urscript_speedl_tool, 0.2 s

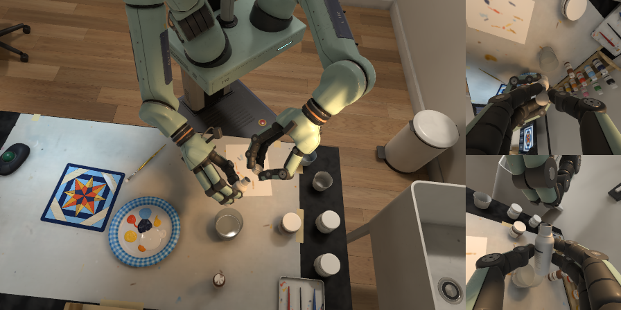R 45 733 288, 69 45 -57, -27 -58 -77, 26, tips 0 -24 176, 15 24 177, -15 24 177. L 106 660 318, -53 77 -35, 47 -7 -88, 10, tips 0 19 176, 15 -10 177, -15 -18 177. Camera 1693, 5 88 47, 100 -6 0

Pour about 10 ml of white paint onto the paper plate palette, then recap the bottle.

speedl(in_tool([0.000, 0.000, 0.000, 0.00, 0.00, 0.00]), a=5) # right
rq_move(237) # right
set_thumb([0.000, 0.000, 0.000]) # right
set_index([0.000, 0.000, 0.000]) # right
set_middle([0.000, 0.000, 0.000]) # right
speedl(in_tool([-0.003, -0.007, 0.088, -0.06, 0.01, -0.01]), a=5) # left
rq_move(255) # left
set_thumb([0.000, -0.006, -0.002]) # left
set_index([0.000, 0.010, -0.007]) # left
set_middle([0.000, 0.000, 0.000]) # left
